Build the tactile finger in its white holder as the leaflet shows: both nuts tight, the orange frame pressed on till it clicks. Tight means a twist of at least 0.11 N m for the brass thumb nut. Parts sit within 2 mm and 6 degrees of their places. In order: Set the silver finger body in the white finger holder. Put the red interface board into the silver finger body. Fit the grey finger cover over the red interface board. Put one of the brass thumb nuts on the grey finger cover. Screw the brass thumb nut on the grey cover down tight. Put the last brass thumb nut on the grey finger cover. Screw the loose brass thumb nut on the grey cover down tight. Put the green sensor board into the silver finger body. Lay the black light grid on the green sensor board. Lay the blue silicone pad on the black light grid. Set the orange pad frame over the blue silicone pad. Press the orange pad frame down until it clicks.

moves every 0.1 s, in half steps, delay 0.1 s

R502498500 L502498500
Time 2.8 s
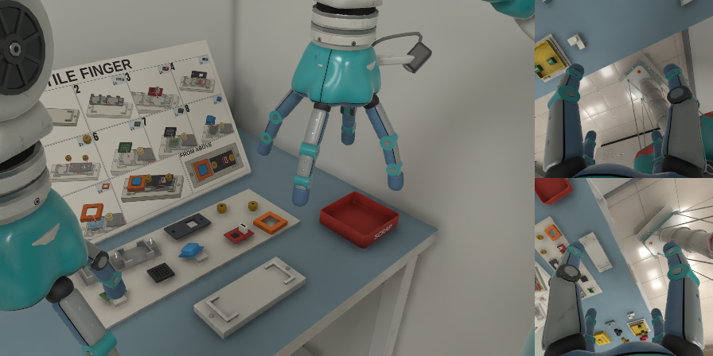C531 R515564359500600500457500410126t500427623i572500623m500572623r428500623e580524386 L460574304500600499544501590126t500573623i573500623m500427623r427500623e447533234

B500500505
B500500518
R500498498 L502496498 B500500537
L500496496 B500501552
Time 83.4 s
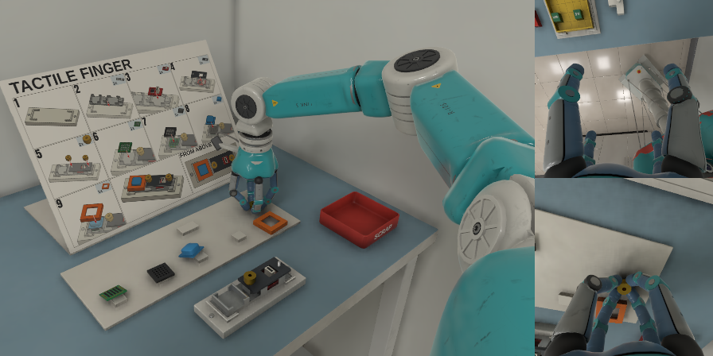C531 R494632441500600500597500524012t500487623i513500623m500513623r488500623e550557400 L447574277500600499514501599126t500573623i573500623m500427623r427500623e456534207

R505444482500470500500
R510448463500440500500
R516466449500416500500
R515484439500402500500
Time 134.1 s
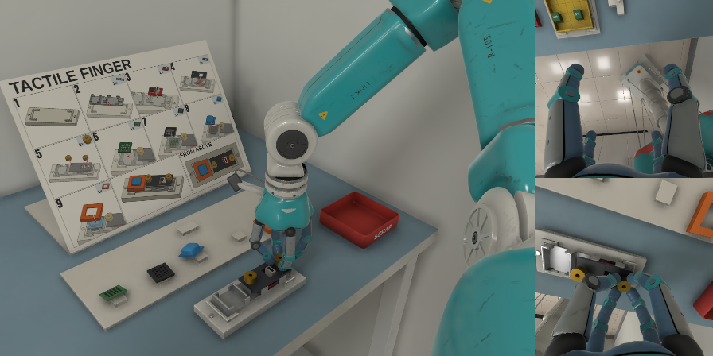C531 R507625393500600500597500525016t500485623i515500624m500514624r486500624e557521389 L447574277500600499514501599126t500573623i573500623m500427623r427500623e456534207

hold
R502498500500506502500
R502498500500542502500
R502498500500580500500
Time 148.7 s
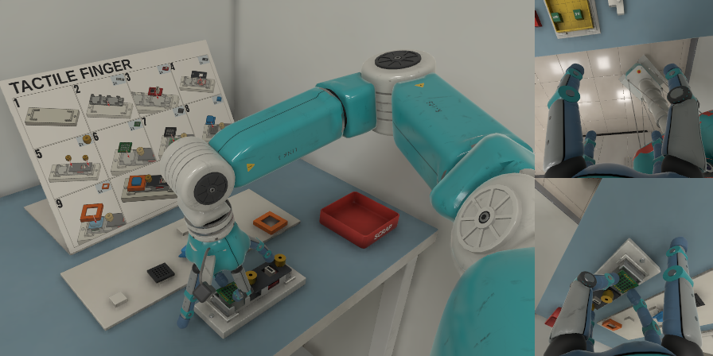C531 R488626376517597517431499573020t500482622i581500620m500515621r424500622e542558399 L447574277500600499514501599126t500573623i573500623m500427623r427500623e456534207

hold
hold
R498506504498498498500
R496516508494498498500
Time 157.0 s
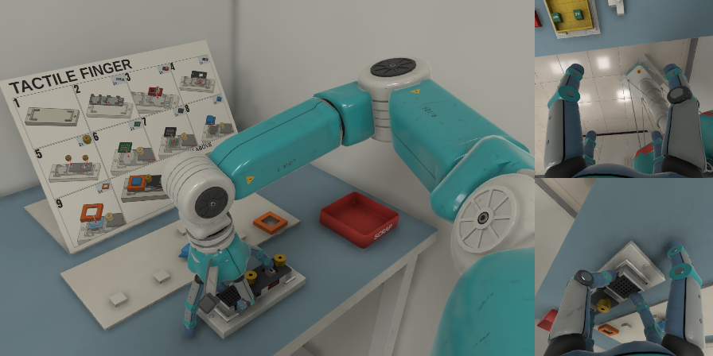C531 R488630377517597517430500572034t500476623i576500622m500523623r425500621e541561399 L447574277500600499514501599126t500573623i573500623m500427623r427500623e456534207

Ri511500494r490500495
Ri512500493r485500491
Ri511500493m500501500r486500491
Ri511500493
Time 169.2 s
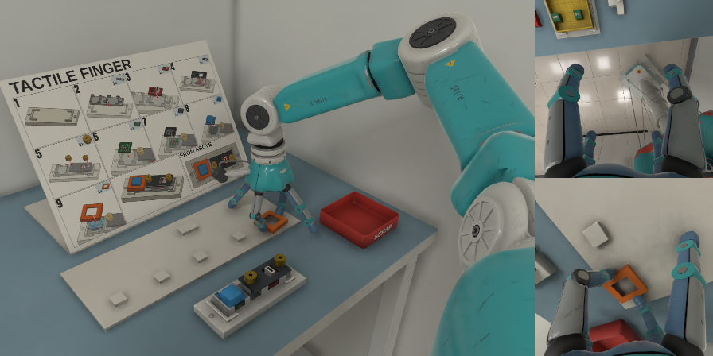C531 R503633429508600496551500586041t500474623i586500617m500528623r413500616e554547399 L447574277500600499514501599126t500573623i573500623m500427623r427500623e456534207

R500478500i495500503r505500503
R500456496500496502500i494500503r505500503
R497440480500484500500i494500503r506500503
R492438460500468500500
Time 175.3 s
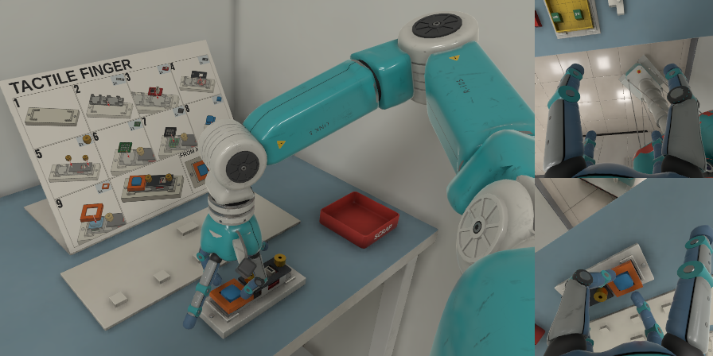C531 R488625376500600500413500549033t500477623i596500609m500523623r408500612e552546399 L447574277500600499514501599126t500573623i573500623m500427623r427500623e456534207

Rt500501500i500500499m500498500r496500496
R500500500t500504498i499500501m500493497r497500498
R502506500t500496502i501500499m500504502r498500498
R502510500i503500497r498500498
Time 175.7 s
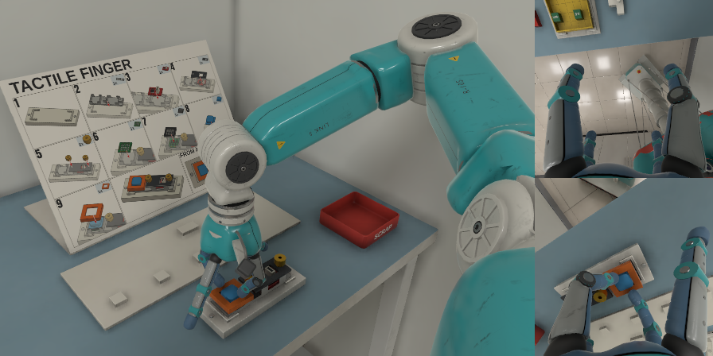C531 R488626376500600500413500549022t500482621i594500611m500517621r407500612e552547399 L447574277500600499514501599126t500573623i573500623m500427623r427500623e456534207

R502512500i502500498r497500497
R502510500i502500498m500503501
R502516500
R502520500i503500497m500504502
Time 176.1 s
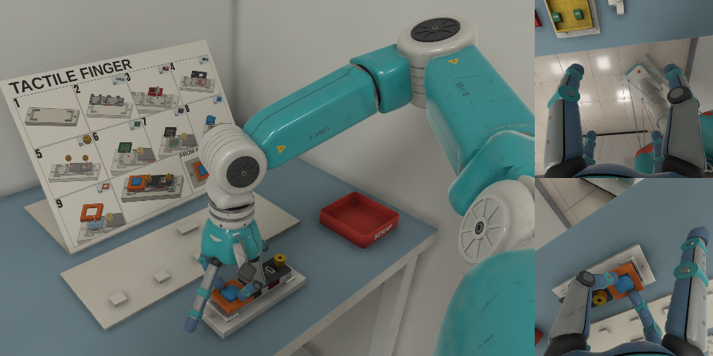C531 R488627376500600501413500548025t500480622i594500610m500518621r404500609e552548399 L448574277500600500514500599126t500573623i573500623m500427623r427500623e456534207

Rt500498502m500505503
R502518500t500499501i502500498m500500501
Rt500503499i499500500m500494498r503500503
Rt500507498i497500503m500489496r505500504
Rt500507498i495500504r505500504
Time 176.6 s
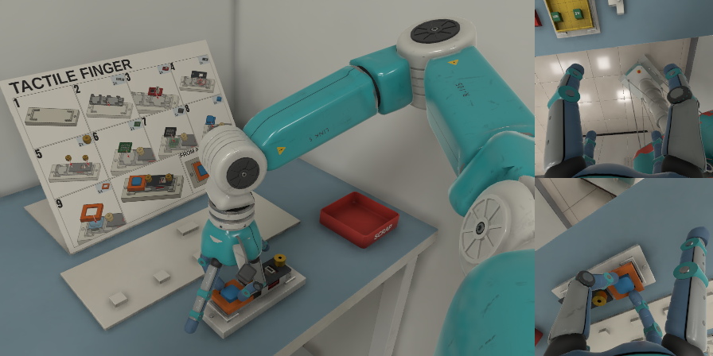C531 R488627376500600501413500548024t500481621i593500612m500518621r405500609e552548399 L448574277500600500514500599126t500573623i573500623m500427623r427500623e456534207

Rt500504499i496500503m500494498r505500504
Rt500501500i498500502m500497499r505500504
R500510502i501500500m500499500r503500502
R500498500m500500501r499500499
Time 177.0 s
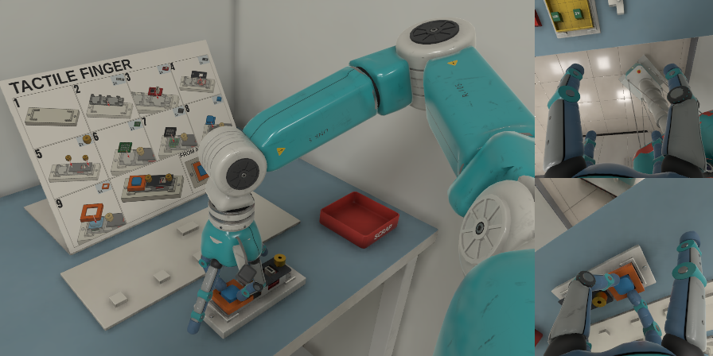C531 R488627376500600500413500549020t500483620i589500615m500516620r410500613e552548399 L448574277500600500514500599126t500573623i573500623m500427623r427500623e456534207

R500484500t500499500i501500499m500501500
R502472500t500498500m500502500
R502470500t500494500i502500498m500507500r497500498
R502482500t500484502i504500497m500517502r496500497
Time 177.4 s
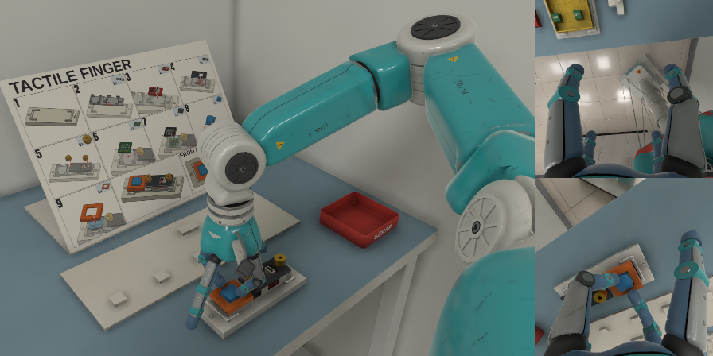C531 R488625376500600500413500549022t500482620i590500614m500517621r410500613e552546398 L447574277500600499514501599126t500573623i573500623m500427623r427500623e456534207

Rt500484502i505500496m500517502r496500497
Ri505500496m500514502r497500497
Rt500494501
Rt500498501
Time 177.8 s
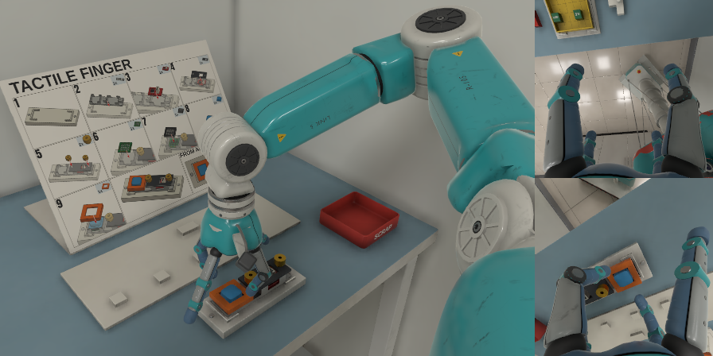C531 R488623376500600500413500549055t500465622i595500610m500534623r405500610e552544398 L447574277500600499514501599126t500573623i573500623m500427623r427500623e456534207

R500486500t500491500m500509500
R500472500t500492500i501500499r499500499
R502452500
R502436500
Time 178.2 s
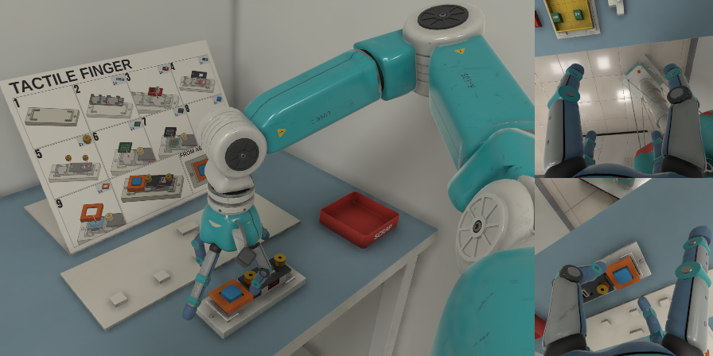C531 R488619376500600500413500549071t500458623i595500609m500542623r404500609e553541397 L447574277500600499514501599126t500573623i573500623m500427623r427500623e456534207

R502428500498500500500m500502500
R502430500i502500498
R502440500
R500454500
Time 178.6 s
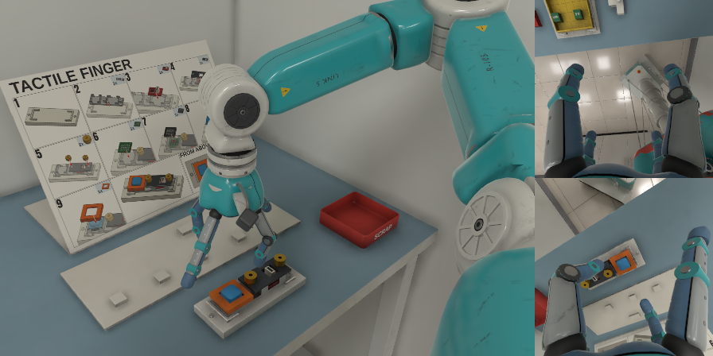C531 R488605377500600500413500549074t500456623i595500610m500544623r404500608e556531394 L447574277500600499514501599126t500573623i573500623m500427623r427500623e456534207

R502474500
R502490500
hold
hold
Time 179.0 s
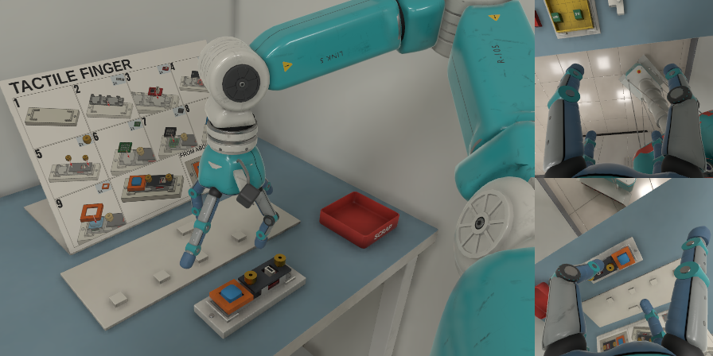C531 R488600377500600500413500549074t500456623i595500610m500544623r404500608e557530393 L447574277500600499514501599126t500573623i573500623m500427623r427500623e456534207

hold
hold
hold
hold
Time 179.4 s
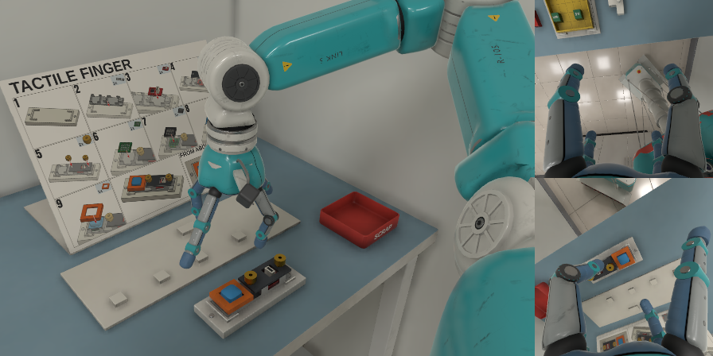C531 R488600377500600500413500549074t500456623i595500610m500544623r404500608e557530393 L447574277500600499514501599126t500573623i573500623m500427623r427500623e456534207

hold
hold
hold
hold
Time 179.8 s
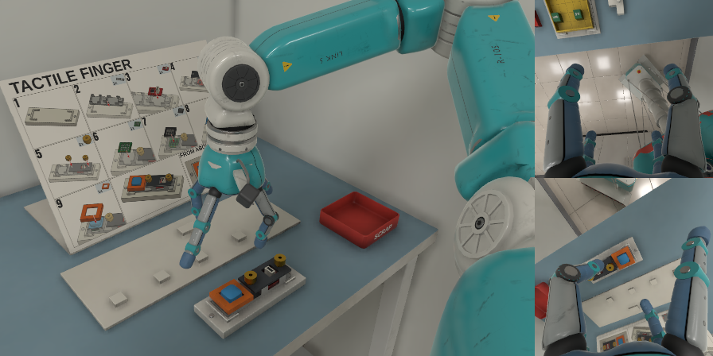C531 R488600377500600500413500549074t500456623i595500610m500544623r404500608e557530393 L447574277500600499514501599126t500573623i573500623m500427623r427500623e457534207

done
